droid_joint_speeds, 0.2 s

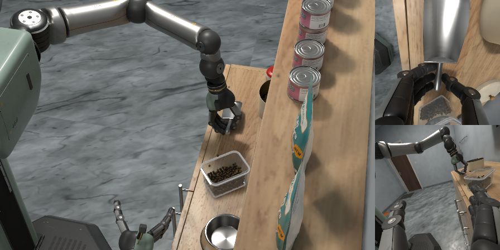R joints 48 55 -61 86 -47 60 135, 512 -139 129, -12 99 -7, 97 10 -23, 126, tips 0 -75 145, 23 74 147, 0 74 147, -23 74 147. L joints 80 46 -81 78 -74 -8 -58, 664 293 51, 25 -13 -96, 97 7 24, 10, tips 0 16 145, 23 -10 146, 0 -12 146, -23 -13 146. Torso joints 729. Camera 905 -1042 1531, -18 65 -74, 97 24 -3

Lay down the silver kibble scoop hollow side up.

[0.00, 0.00, 0.00, 0.00, 0.00, 0.00, 0.00, 0.00, 0.000, 0.000, 0.000, 0.000, 0.000, 0.000, 0.000, 0.000, 0.000, 0.000, 0.000, 0.000, -0.10, -0.02, -0.04, 0.00, 0.12, -0.10, -0.04, 1.00, 0.000, 0.000, 0.000, 0.000, 0.000, 0.000, 0.000, 0.000, 0.000, 0.000, 0.000, 0.000, 0.000]
